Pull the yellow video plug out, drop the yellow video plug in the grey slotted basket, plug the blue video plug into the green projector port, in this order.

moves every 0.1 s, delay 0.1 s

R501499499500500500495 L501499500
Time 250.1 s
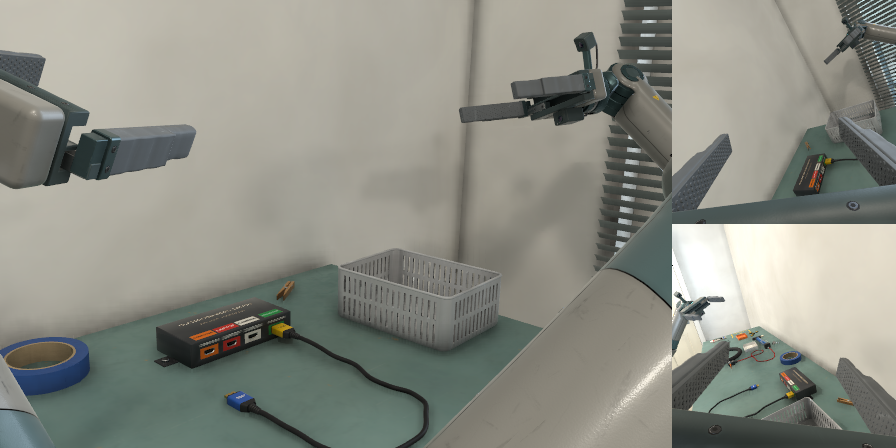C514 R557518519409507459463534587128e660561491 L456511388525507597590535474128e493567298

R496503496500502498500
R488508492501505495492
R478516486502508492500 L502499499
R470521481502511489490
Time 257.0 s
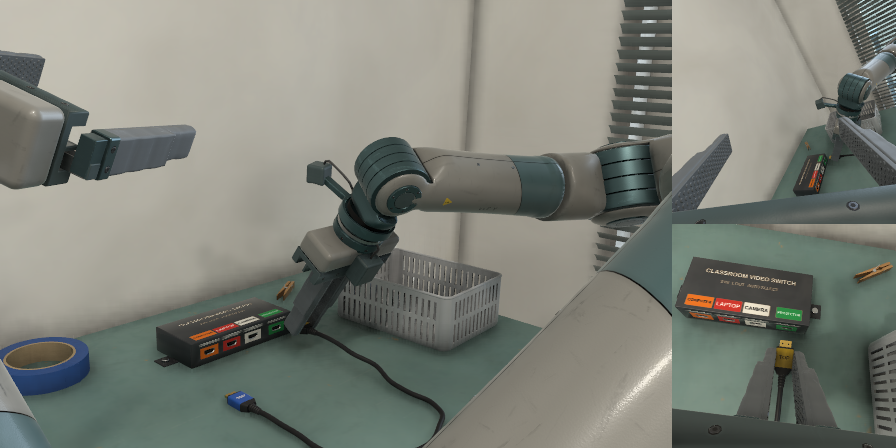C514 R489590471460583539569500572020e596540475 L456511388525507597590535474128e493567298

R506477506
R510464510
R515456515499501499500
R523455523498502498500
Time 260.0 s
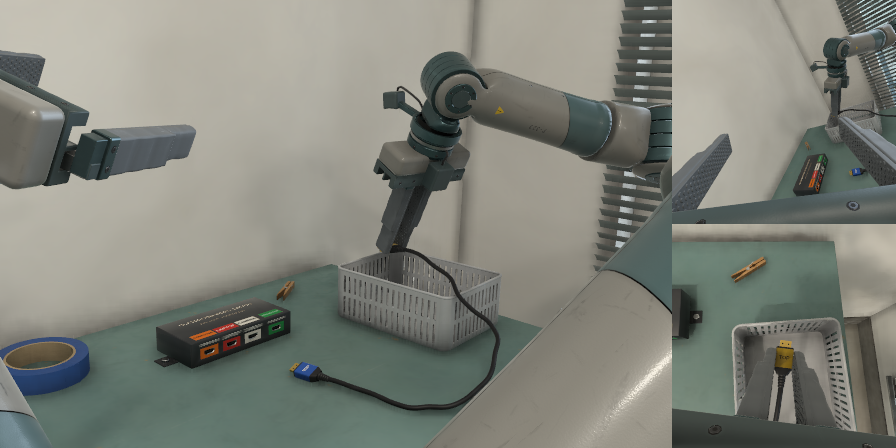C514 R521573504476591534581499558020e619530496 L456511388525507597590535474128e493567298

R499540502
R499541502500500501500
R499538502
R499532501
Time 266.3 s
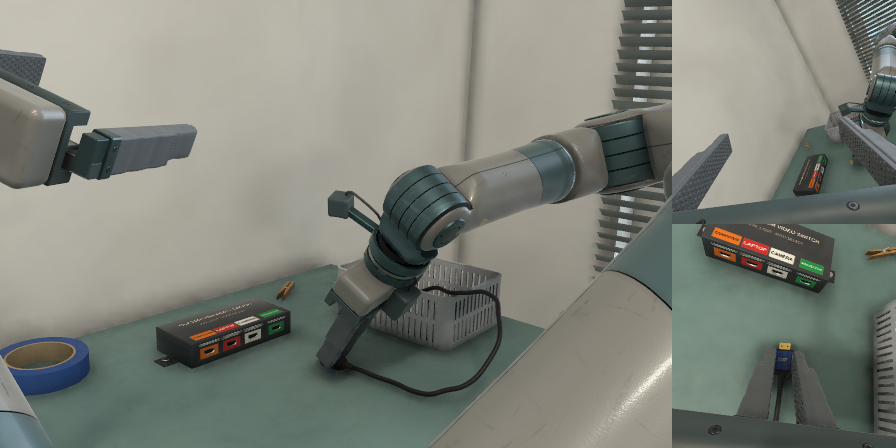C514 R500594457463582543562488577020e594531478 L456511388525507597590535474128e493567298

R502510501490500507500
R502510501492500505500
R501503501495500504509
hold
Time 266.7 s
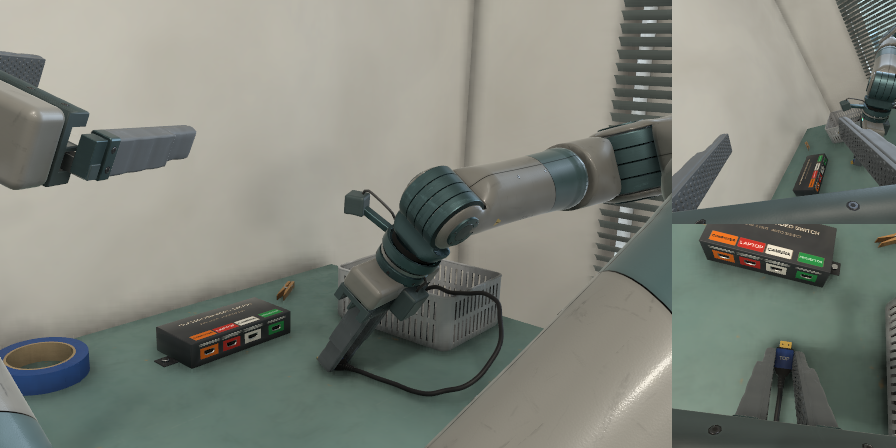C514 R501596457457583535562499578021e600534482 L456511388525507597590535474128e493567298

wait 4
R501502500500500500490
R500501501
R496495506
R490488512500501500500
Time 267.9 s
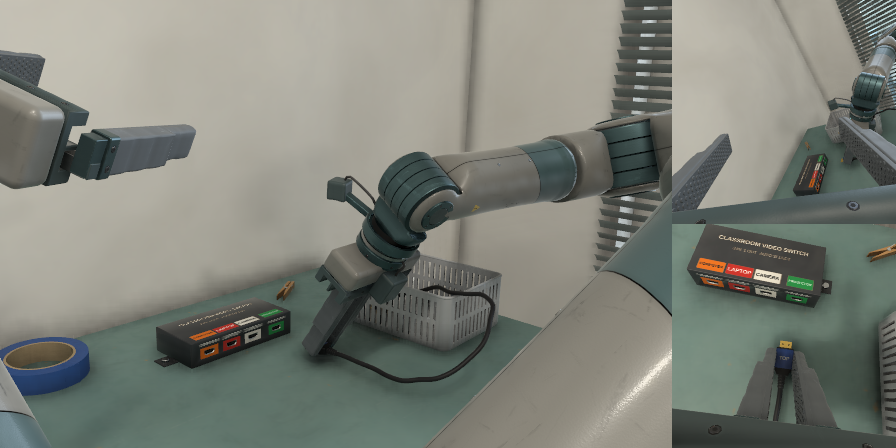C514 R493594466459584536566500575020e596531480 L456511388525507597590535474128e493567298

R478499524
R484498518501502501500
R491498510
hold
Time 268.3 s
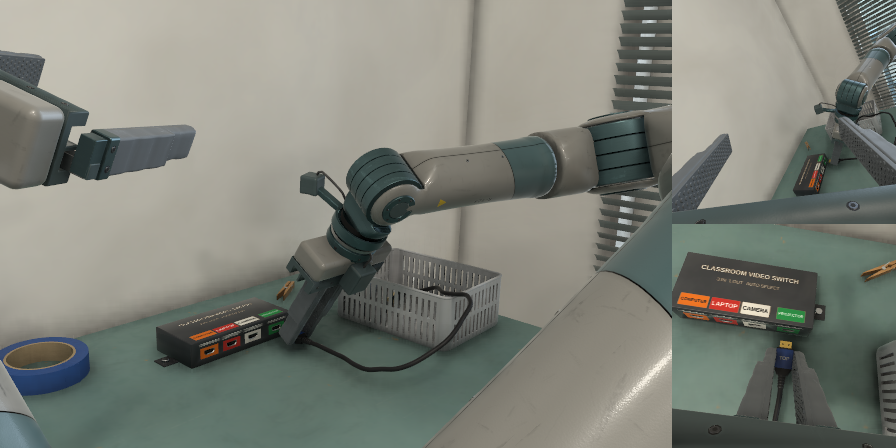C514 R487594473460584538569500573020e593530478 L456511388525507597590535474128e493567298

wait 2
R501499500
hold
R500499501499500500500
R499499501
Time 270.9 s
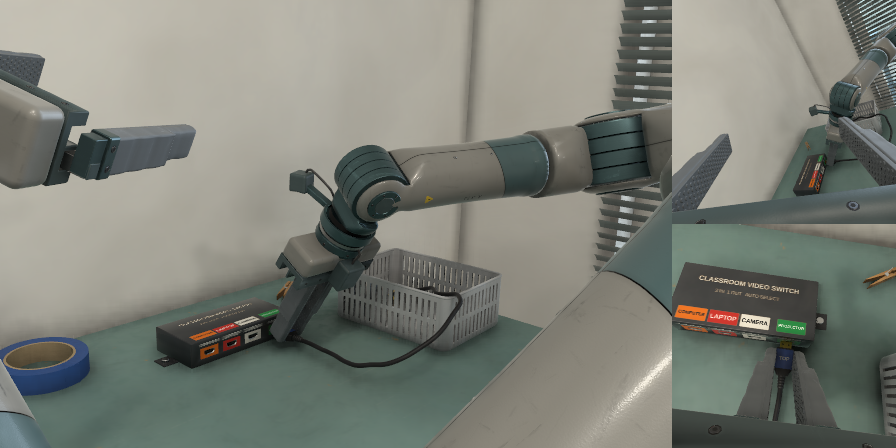C514 R484594474460584536569501573020e592530476 L456511388525507597590535474128e493567298

R500498503
R500497503
R501498504
hold
R501500504
hold
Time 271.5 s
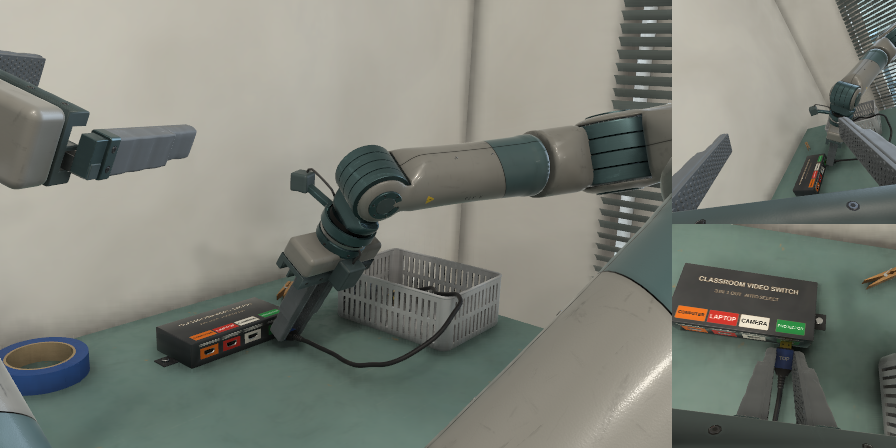C514 R484594474460584537569501573020e592530477 L456511388525507597590535474128e493567298

R499501503
R499501502
hold
R498500502
R498498501
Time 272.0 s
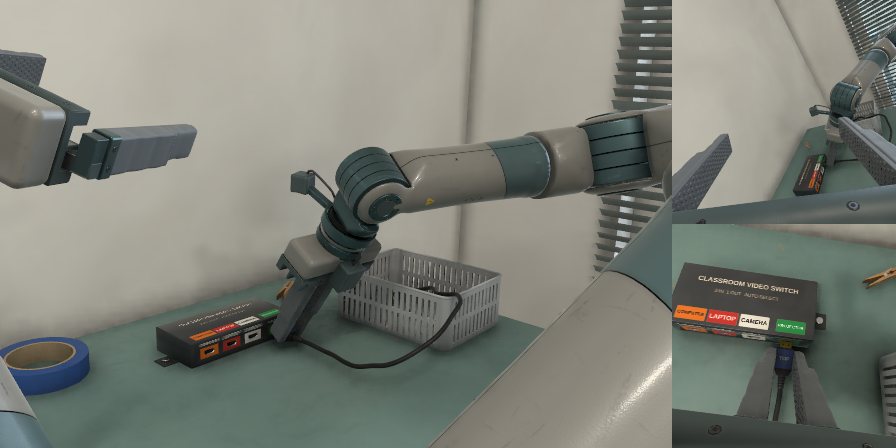C514 R484594474460584537569501572020e592530476 L456511388525507597590535474128e493567298

R499497502
hold
R500496503
R501496504
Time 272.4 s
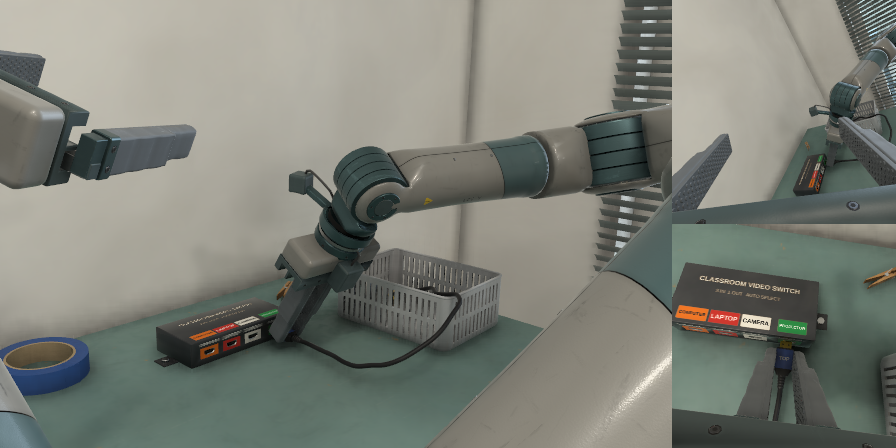C514 R484594474461584537569501572020e591530476 L456511388525507597590535474128e493567298

hold
R502497505
R502498505
R502499506
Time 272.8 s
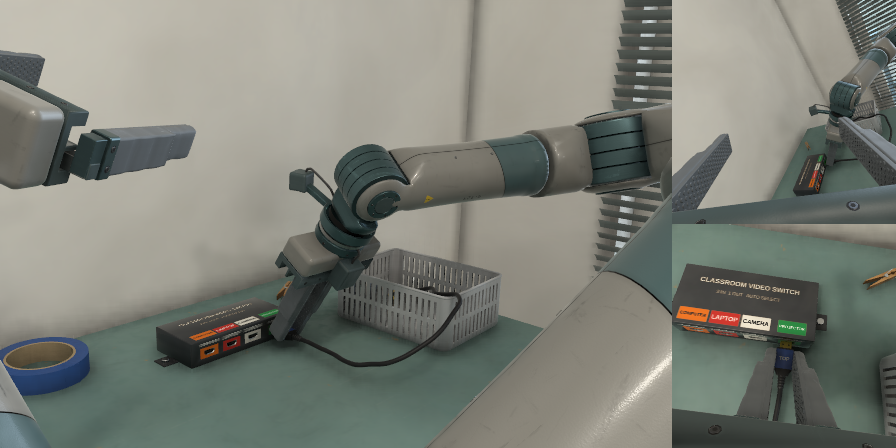C514 R484594474460584536569501573020e592530477 L456511388525507597590535474128e493567298

R502500505
R502501505
hold
R500502502
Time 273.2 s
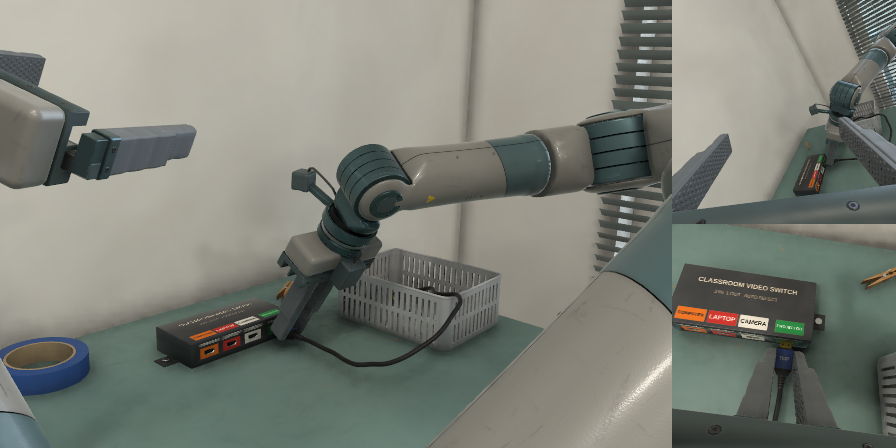C514 R484594475460584537569501573020e592530477 L456511388525507597590535474128e493567298

R500500502
R500500502500500501500
R499499502
hold
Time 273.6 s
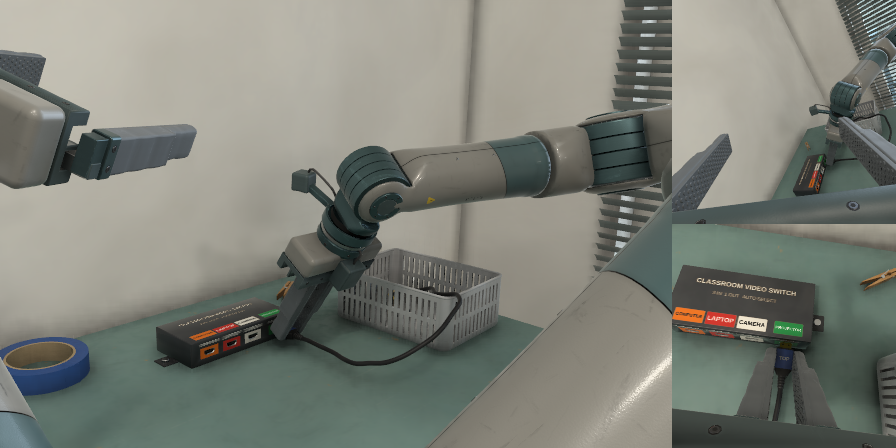C514 R484594475460584537569501572020e592530477 L456511388525507597590535474128e493567298

R499499503
hold
R498499504
hold
R497499504501501501500
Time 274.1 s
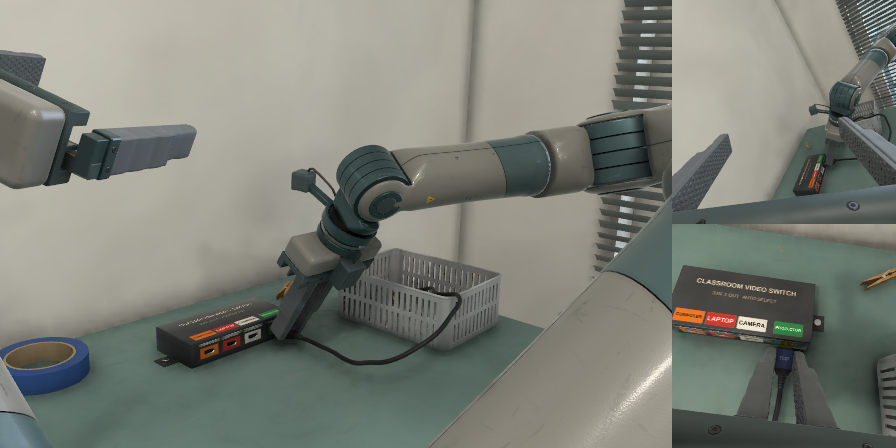C514 R484594475460584537569501573020e592530477 L456511388525507597590535474128e493567298

R497499505
R497499505501501500500
R497499506
hold
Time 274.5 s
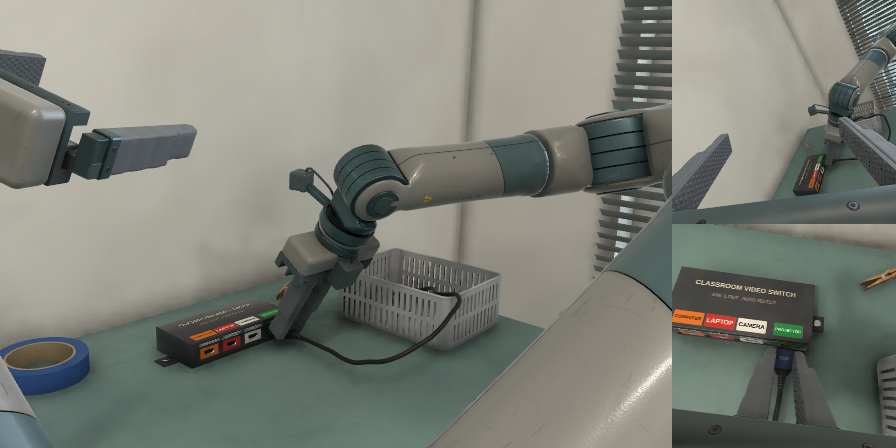C514 R484594475461584537570501572020e591530476 L456511388525507597590535474128e493567298

R497499507501501500500
hold
R497499507501501500500
R497499508501501500500
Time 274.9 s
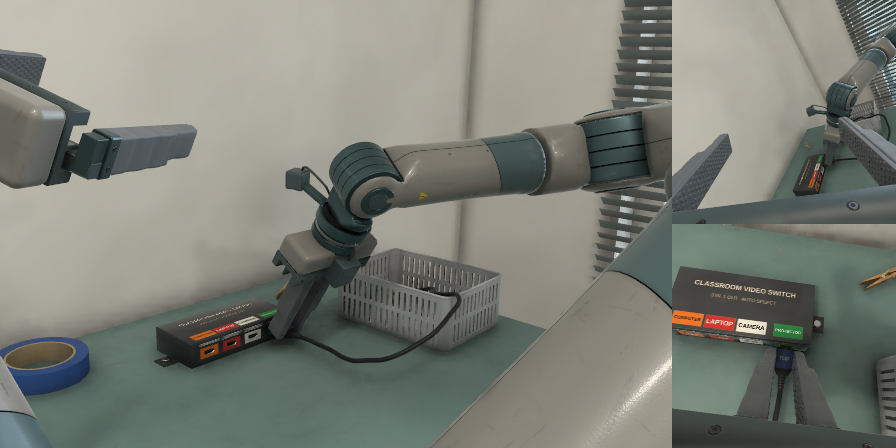C514 R483594476463585537570500572020e590529475 L456511388525507597590535474128e493567298

hold
R498499507500501500500
R497499507
R497499508
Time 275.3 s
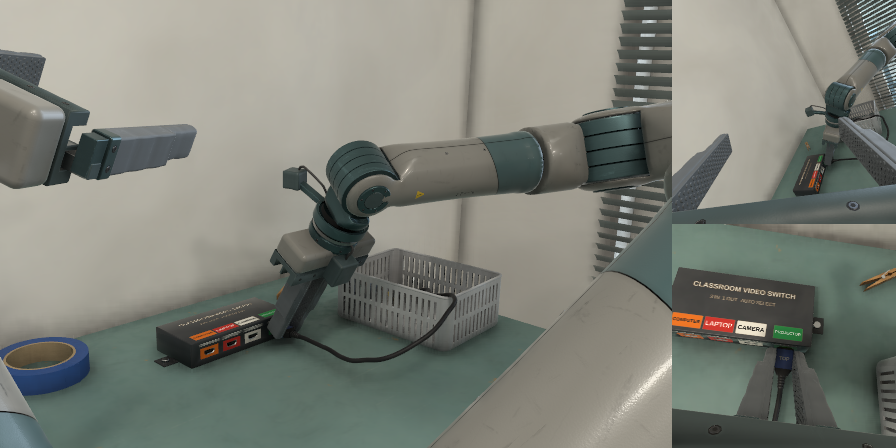C514 R483594476463586536570500571020e589529475 L456511388525507597590535474128e493567298

R496499508
R496499508501500501500
R501500500500500500500
hold
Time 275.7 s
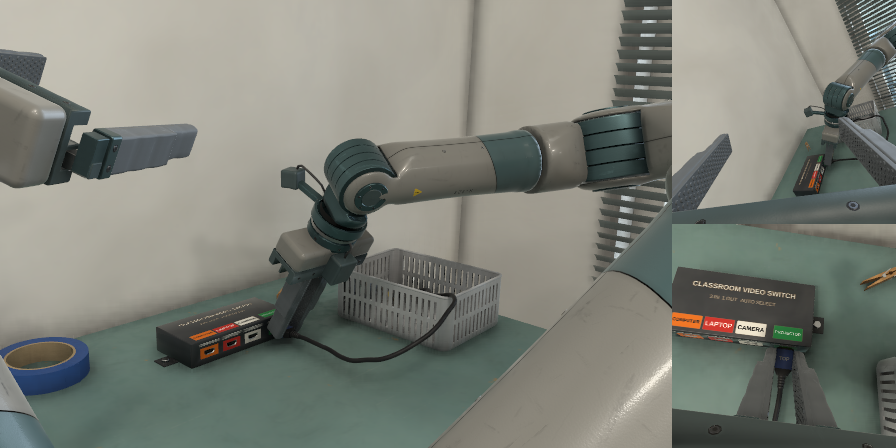C514 R483594476464586535570500571020e589529474 L456511388525507597590536474128e493567298

hold
hold
hold
R499499503
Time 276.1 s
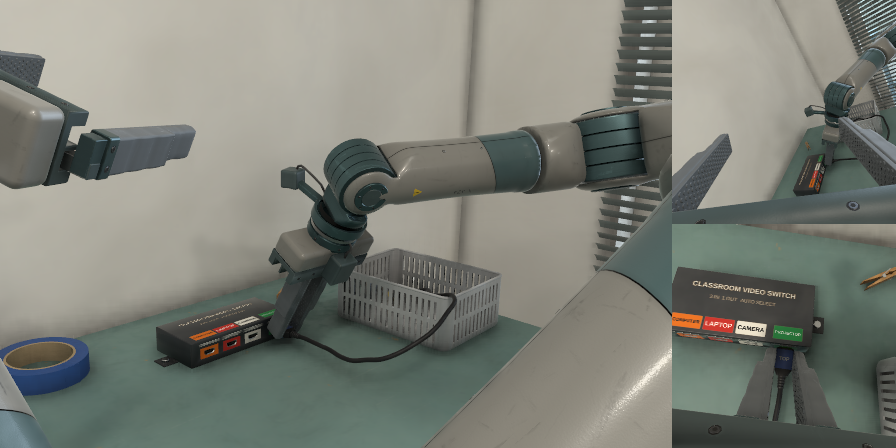C514 R483594476464586536570500571020e589529475 L456511388525507597590535474128e493567298

R497499504 L502499500
R495499506
R494499507
hold
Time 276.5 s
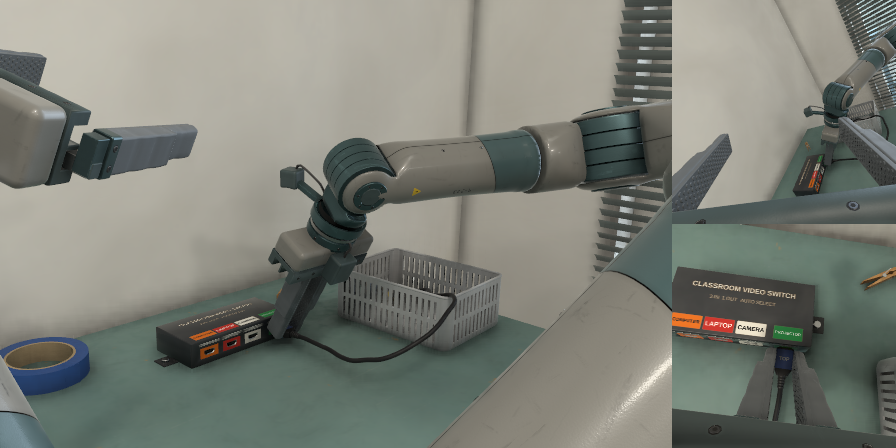C514 R483594476465587535570500571020e589529474 L456511388525507597590536474128e493567298

R494499507
hold
hold
hold
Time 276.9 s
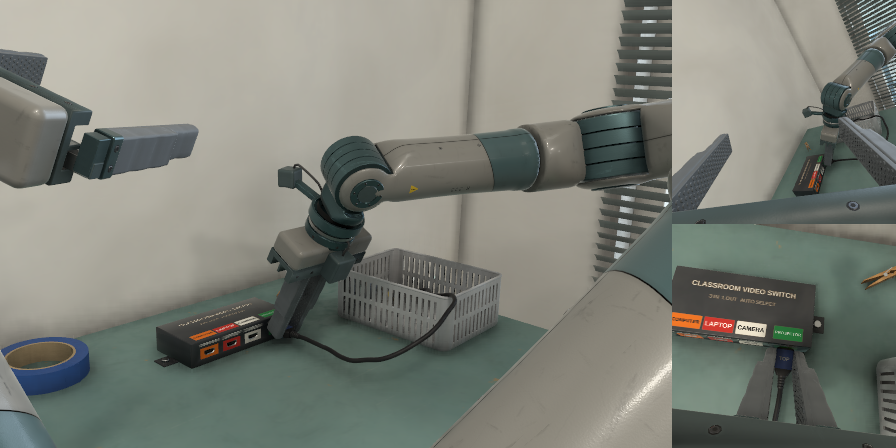C514 R483594476466587534570499571020e588528474 L456511388525507597590536474128e493567298

R496499506503499504500
R497499504504499505500
R498499504505499506500 L501499500
R498499504504499506500
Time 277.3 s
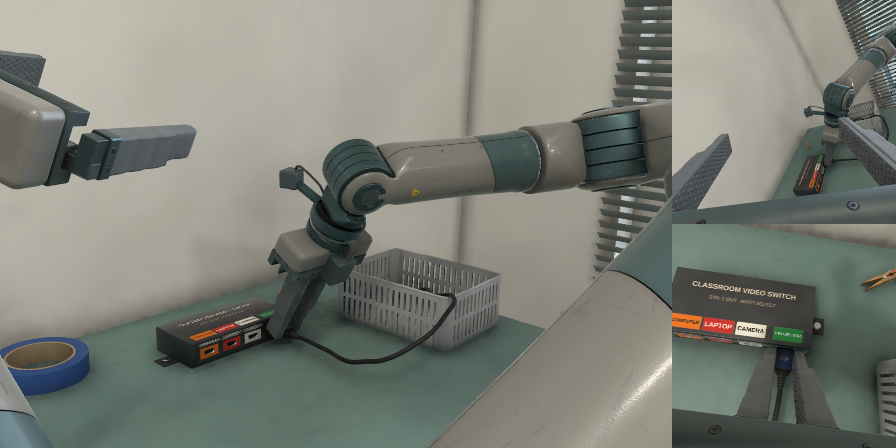C514 R483594476463585537570499572020e589529475 L456511388525507597590535474128e493567298

R497499504504499505500
R496499506
R495498506 L501499500
R494498507502500503500
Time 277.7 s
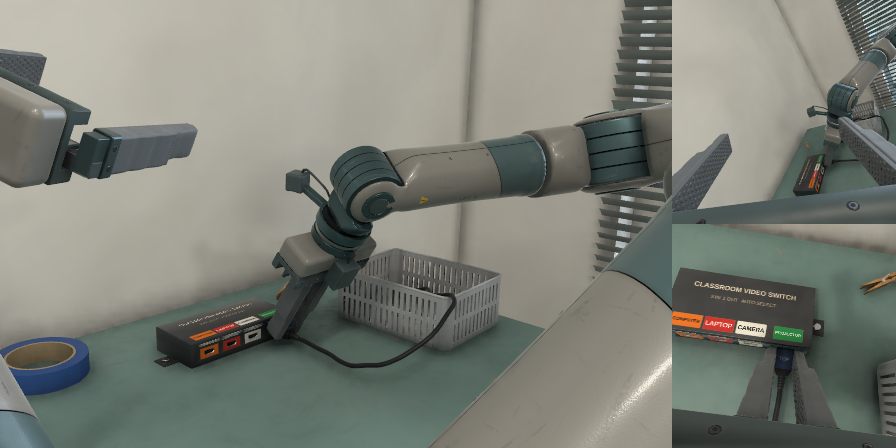C514 R483594476461584538569500572020e591530475 L456511388525507597590536474128e493567298

hold
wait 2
R497499505502500502500
R499499502501500502500
R501499500
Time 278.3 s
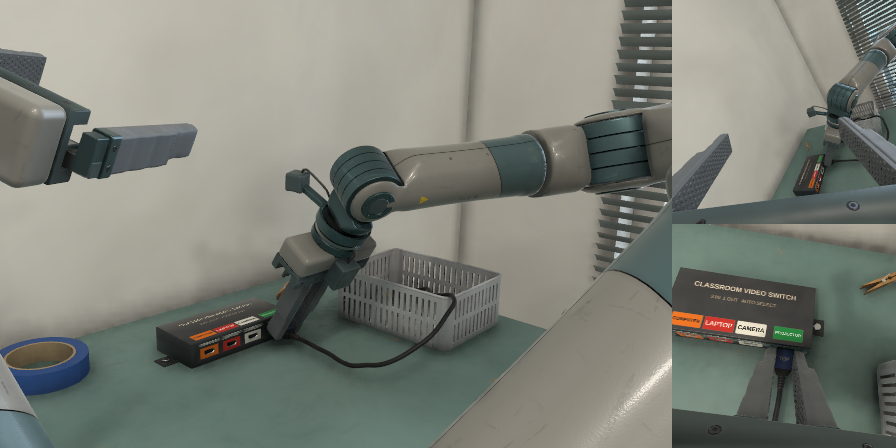C514 R483594476461584538569500572020e590530475 L456511388525507597590535474128e493567298

R502499498500500501500
R503499498
hold
hold
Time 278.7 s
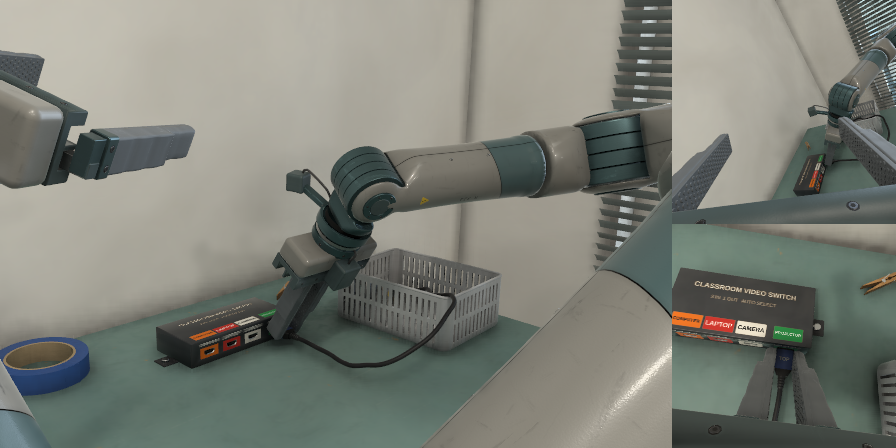C514 R483594476460584538569500573020e591530476 L456511389525507597590535474128e493567298

R502499498
hold
hold
R502498500
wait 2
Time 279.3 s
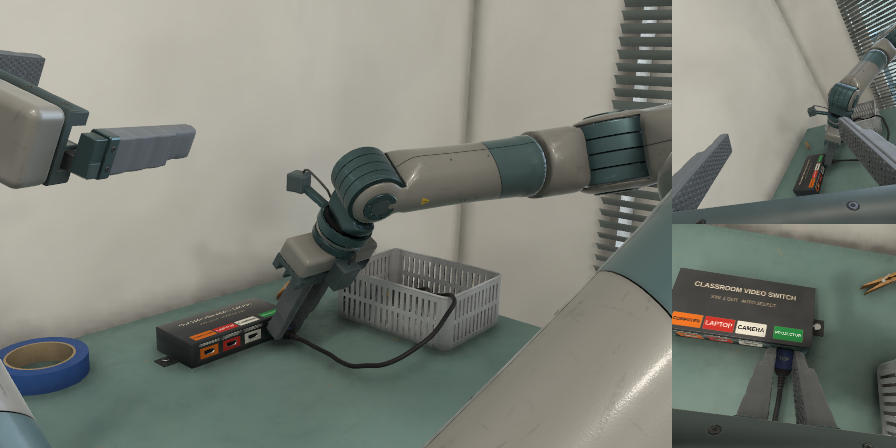C514 R483594476460584538569500573020e591530476 L456511388525507597590535474128e493567298

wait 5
R502499500500500500526
hold
hold
hold
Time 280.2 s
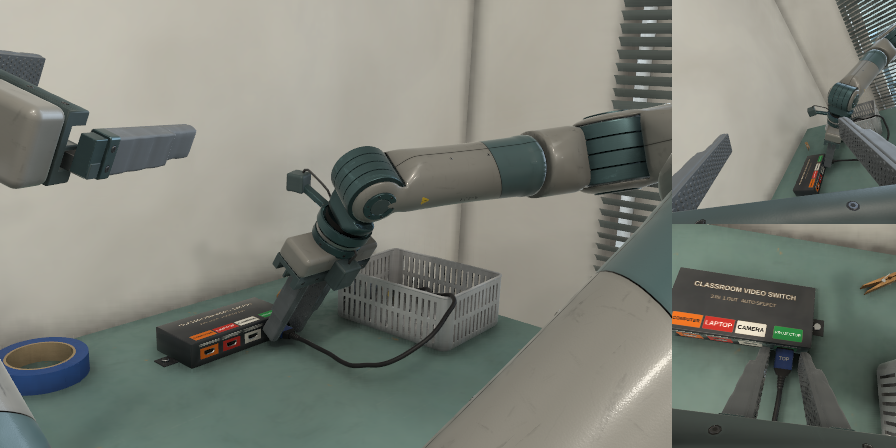C514 R483594476460584538569500573046e591530476 L456511388525507597590535474128e493567298

R501496499
R504486496
R507472493500500500515
R511457490
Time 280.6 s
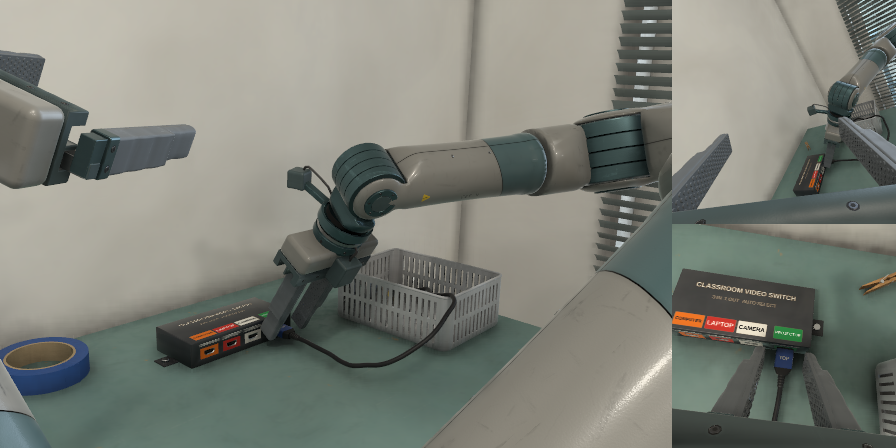C514 R483592476460584538569500573059e591529476 L456511388525507597590535474128e493567298

R513448488500500500519
R514446487
R513450488500500500510 L502499500
R511459491
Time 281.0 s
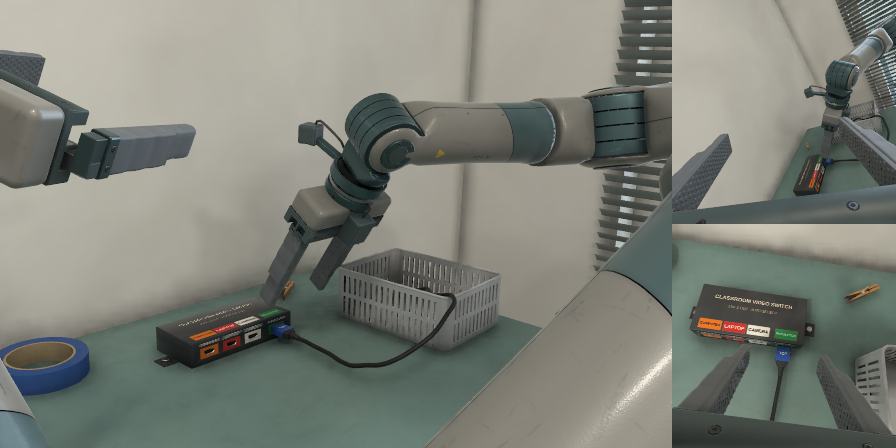C514 R488575471460584538569500573090e592520481 L456511388525507597590535474128e493567298

R509469493
R507481496
R504489497
hold
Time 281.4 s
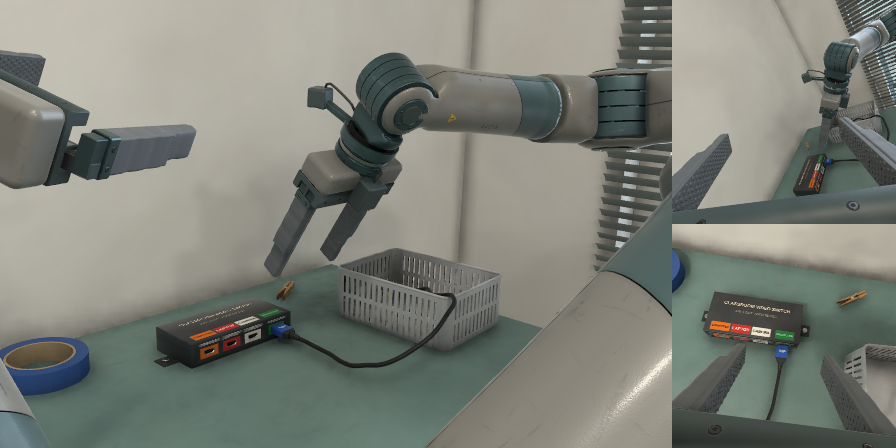C514 R489567470460584538569500573090e593517482 L456511388525507597590535474128e493567298

hold
hold
hold
hold
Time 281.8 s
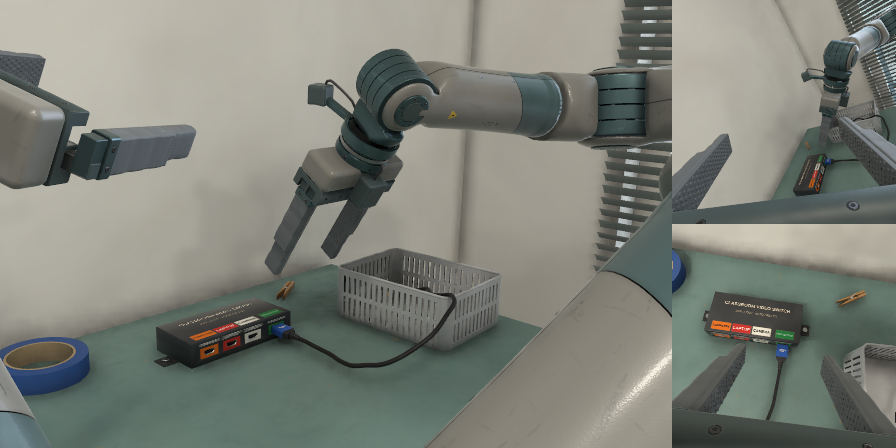C514 R490567470460584538569500573090e593516482 L456511388525507597590535474128e493567298

hold
hold
hold
hold
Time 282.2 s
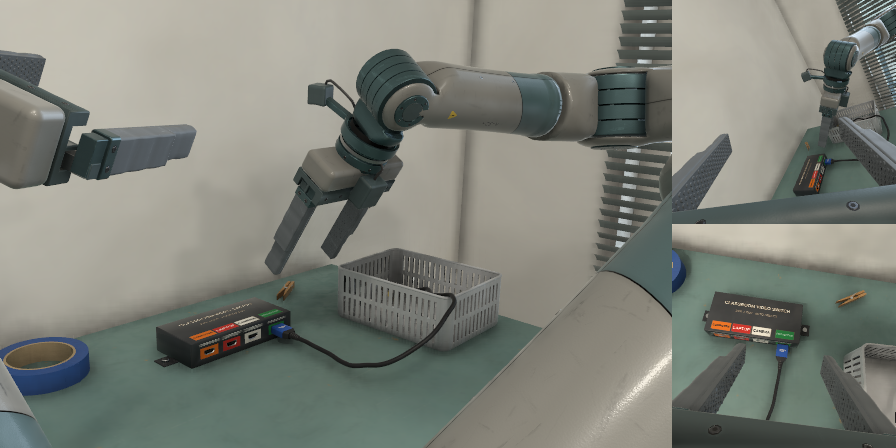C514 R490567470460584538569500573090e593516482 L456511388525507597590535474128e493567298

done
